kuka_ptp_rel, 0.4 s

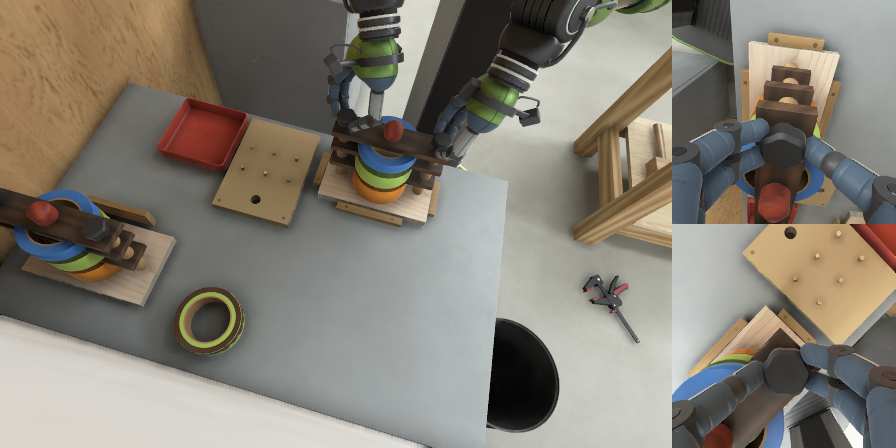R joints -24 -13 114 18 -66 127, 427 -66 1011, 23 -14 -96, -36 -93 5, 24, tips 0 -21 144, 12 20 146, -12 21 146. L joints -24 -23 122 -18 -63 -126, 369 95 1011, 5 -26 -96, 93 36 -5, 25, tips 0 22 144, 12 -19 146, -12 -20 146. Torso joints 832. Base. Camera 820 149 1521, -38 -20 -91, -58 82 6

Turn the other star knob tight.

R: PTP_REL {A1 -3.72, A2 1.44, A3 -1.13, A4 -13.12, A5 0.60, A6 20.18}
R: GRIP(9.5)
R: SET_thumb({thumb_x 0.0, thumb_y -2.3, thumb_z 1.4})
R: SET_index({index_x 0.0, index_y 1.0, index_z 1.0})
R: SET_middle({middle_x 0.0, middle_y 2.1, middle_z 1.1})
L: PTP_REL {A1 5.44, A2 1.29, A3 -0.89, A4 15.02, A5 0.88, A6 -22.29}
L: GRIP(9.8)
L: SET_thumb({thumb_x 0.0, thumb_y 4.0, thumb_z 1.5})
L: SET_index({index_x 0.0, index_y -3.4, index_z 1.3})
L: SET_middle({middle_x 0.0, middle_y -4.0, middle_z 1.1})
